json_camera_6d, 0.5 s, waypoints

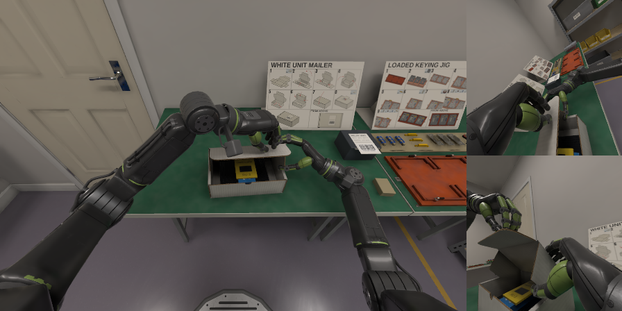R 155 -2 620, -95 13 29, -15 -99 -5, 66, tips 15 7 124, 21 88 125, 4 88 125, -13 87 122, -27 84 109. L 96 -26 503, 35 53 78, -85 53 1, 6, tips 15 -36 125, 21 -57 126, 4 -58 125, -12 -58 121, -27 -60 109. Base. Head 0 47. Camera 584, 0 -68 -73
{"right": {"position": [0.155, -0.002, 0.620], "rotation": [-0.283, 0.094, -0.955, -0.153, -0.987, -0.052], "gripper": 0.066, "thumb": [0.015, 0.007, 0.124], "index": [0.021, 0.088, 0.125], "middle": [0.004, 0.088, 0.125], "ring": [-0.013, 0.087, 0.122], "little": [-0.027, 0.084, 0.109]}, "left": {"position": [0.096, -0.026, 0.503], "rotation": [0.408, 0.662, -0.628, -0.845, 0.534, 0.014], "gripper": 0.006, "thumb": [0.015, -0.036, 0.125], "index": [0.021, -0.057, 0.126], "middle": [0.004, -0.058, 0.125], "ring": [-0.012, -0.058, 0.121], "little": [-0.027, -0.060, 0.109]}, "base": [0.000, 0.000, 0.000], "head": [-0.001, 0.819]}

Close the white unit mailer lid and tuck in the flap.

{"right": {"position": [0.156, -0.001, 0.621], "rotation": [-0.282, 0.094, -0.955, -0.156, -0.986, -0.050], "gripper": 0.051, "thumb": [0.015, 0.017, 0.124], "index": [0.021, 0.082, 0.125], "middle": [0.004, 0.082, 0.125], "ring": [-0.013, 0.085, 0.122], "little": [-0.027, 0.084, 0.109]}, "left": {"position": [0.097, -0.003, 0.512], "rotation": [0.472, 0.646, -0.600, -0.803, 0.596, 0.011], "gripper": 0.007, "thumb": [0.015, -0.036, 0.125], "index": [0.021, -0.057, 0.126], "middle": [0.004, -0.058, 0.125], "ring": [-0.012, -0.058, 0.122], "little": [-0.027, -0.060, 0.109]}, "base": [0.000, 0.000, 0.000], "head": [-0.001, 0.819]}
